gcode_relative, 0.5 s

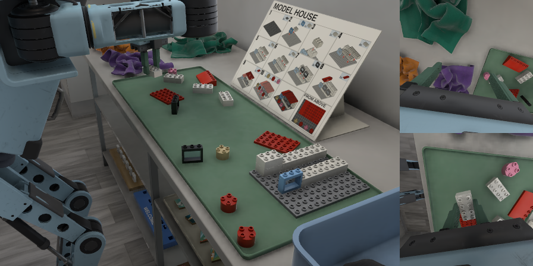R 385 41 73, 2 1 -100, 95 31 2, 30. L 564 241 162, 0 0 -100, 0 -100 0, 110. Base. Camera 21 -1059 490, 38 78 -50, 90 -44 0

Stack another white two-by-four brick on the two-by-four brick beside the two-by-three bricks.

T1 G91 G1 X28.6 Y-116.3 Z11.1 A0.3 B0.3 C-22.4 S0.0
